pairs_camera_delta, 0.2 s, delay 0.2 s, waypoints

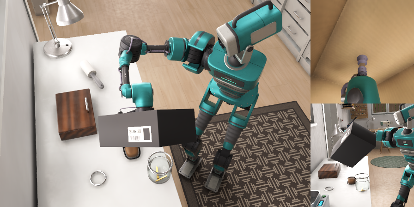R -30 143 1117, 7 100 -6, -13 6 99, 0. Camera 1269, 3 -63 -77

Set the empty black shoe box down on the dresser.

position x=-71 y=-45 z=+72 rotation rx=+13.3 ry=+7.1 rz=+6.4
